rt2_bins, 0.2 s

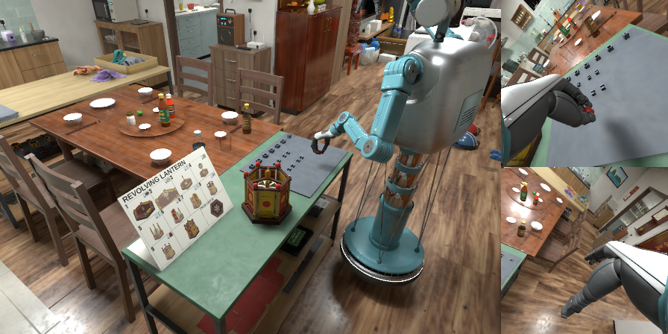R 460 -109 691, 0 0 -100, 100 0 0, 96, tips 15 -12 123, 21 106 124, 4 106 125. L 320 303 103, 2 0 -100, -86 -51 -2, 10, tips 15 -34 125, 21 -59 127, 4 -58 126. Base. Camera -550 1433 927, 65 -51 -55, -62 -79 0

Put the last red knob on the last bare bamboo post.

0 128 128 128 128 128 128 0 128 128 128 128 128 128 128 128 128 114 163 141 128 127 134 255 128 128 128 128 128 128 128 128 128 128 128 128
